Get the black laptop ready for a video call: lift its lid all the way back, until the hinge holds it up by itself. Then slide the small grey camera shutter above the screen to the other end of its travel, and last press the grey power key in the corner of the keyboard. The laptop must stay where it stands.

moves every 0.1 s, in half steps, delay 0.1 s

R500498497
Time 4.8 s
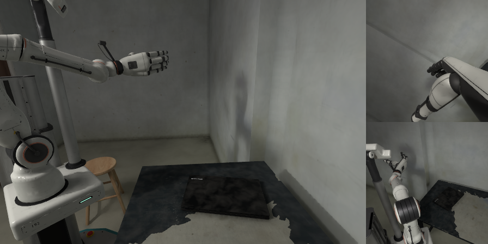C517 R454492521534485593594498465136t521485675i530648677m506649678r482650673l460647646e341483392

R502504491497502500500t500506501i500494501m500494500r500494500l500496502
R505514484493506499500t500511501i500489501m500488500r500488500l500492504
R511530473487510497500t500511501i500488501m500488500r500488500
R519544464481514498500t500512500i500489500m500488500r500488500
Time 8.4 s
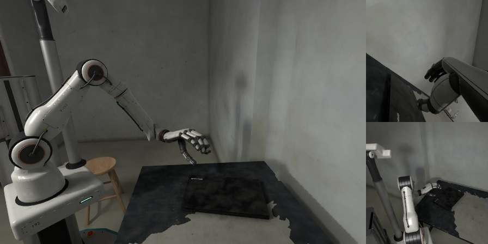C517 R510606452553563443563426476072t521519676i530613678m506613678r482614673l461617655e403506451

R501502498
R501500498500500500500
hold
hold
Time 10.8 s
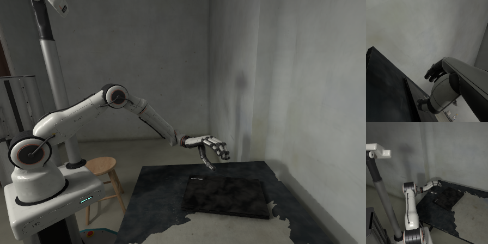C517 R535622462548561437565427478072t521519676i530613678m506613678r482614673l461617655e419532459

R515528479498498496500
R503512477
R498502480
R497496485
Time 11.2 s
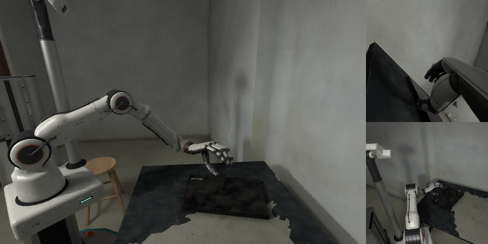C517 R538627458550559437564425480072t521519676i530613678m506613678r482614673l461617655e422538459

R498492490
R498488493
R499488494
R498484496t497503501
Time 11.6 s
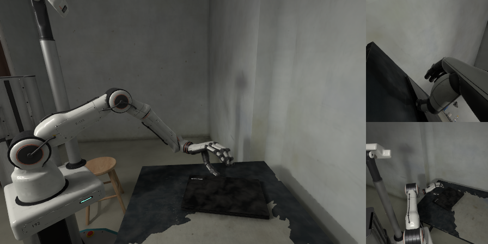C517 R538626457550560437563425480075t524517676i530613678m506613678r482614673l461617655e422536458

R497480497t496505500
R497472497t495506500
R498462496t494506500
R499460494t493507499
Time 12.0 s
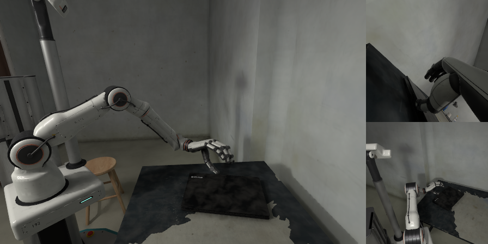C517 R538621457550559437563425480075t524517677i530613678m506613678r482614673l461617655e421534457

R498468493
R498480493t494507499
R498488496t494507499
hold
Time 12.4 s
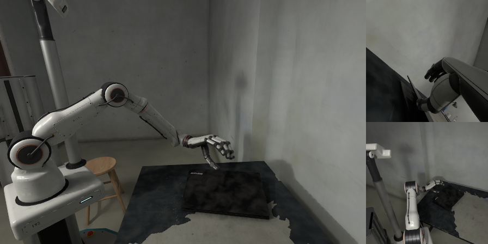C517 R538616456550560437563425479073t523519677i530613678m506613678r482614673l461617655e420529456

Rt494506499
hold
hold
R498484493
R497468487
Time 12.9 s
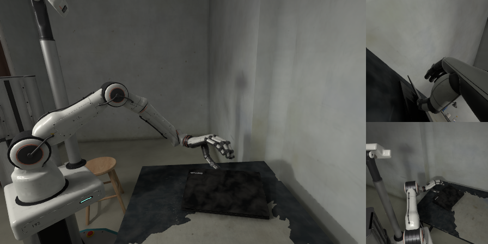C517 R538616456550560437563425479071t521520677i530613678m506613678r482614673l461617655e420529456

R495448481
R495434475
R492420462
R489412453t495503500
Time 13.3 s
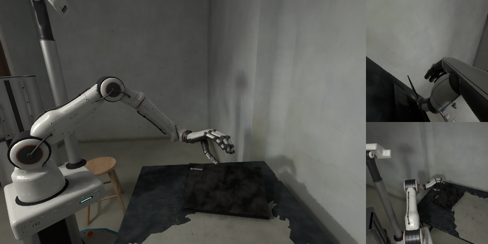C517 R537607453550560437563425479071t521521676i530613678m506613678r482614673l461617655e417522452

R487410440
R485416433
R483426426499498502500
R480432420499498502500t496501499
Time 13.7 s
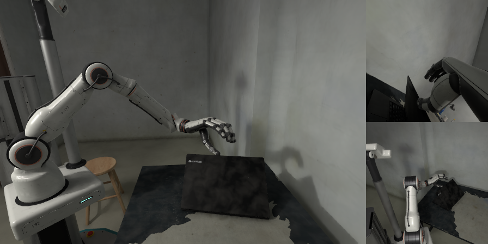C517 R535589442550560438563425480070t521522677i530613678m506613678r482614673l461617655e410507443

R478442413499498502500
R476450409500498503500
R476462406500496503500t497500500
R476472403t497499500
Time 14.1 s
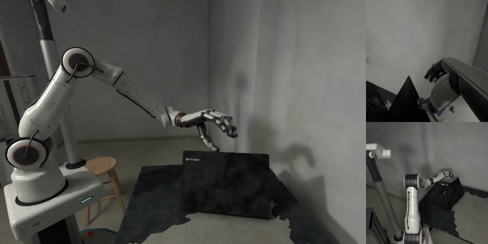C517 R531575422551561440565427481070t520522676i530613678m506613678r482614673l461617655e397493428

R476482400500498503500
R476492400499498504500t497498500
R474504399500498503500t498498500
R474514402500496503500t498498500
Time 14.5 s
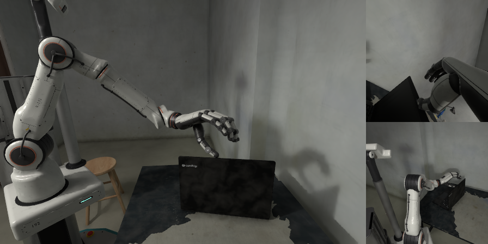C517 R527572403551562441567428482070t520522676i530613678m506613678r482614673l461617655e391489421

R473526403t499497500
R475534407500498500500
R479540418502498501500
R481542428500498503500t500498500
